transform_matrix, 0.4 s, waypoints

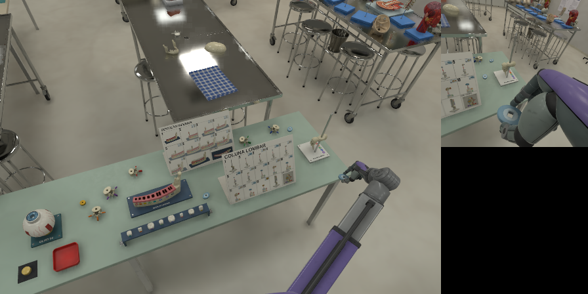R 561 -418 389, 20 36 -91, 85 -53 -3, 13, tips 15 21 122, 15 65 123, 7 33 78, -8 30 70, -18 31 63. Base. Camera -62 232 1390, 64 -10 -76, -12 -99 3
matrix: 0.494 0.847 0.196 0.561 0.765 -0.530 0.365 -0.418 0.413 -0.030 -0.910 0.389; gripper: 0.013; thumb: 0.015 0.021 0.122; index: 0.015 0.065 0.123; middle: 0.007 0.033 0.078; ring: -0.008 0.030 0.070; little: -0.018 0.031 0.063
base: 0.000 0.000 0.000

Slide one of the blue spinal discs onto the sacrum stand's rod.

matrix: 0.494 0.847 0.196 0.561 0.765 -0.530 0.365 -0.418 0.413 -0.031 -0.910 0.389; gripper: 0.000; thumb: 0.015 0.026 0.121; index: 0.016 0.061 0.122; ring: -0.008 0.030 0.069; little: -0.017 0.031 0.063
base: 0.012 -0.125 0.126
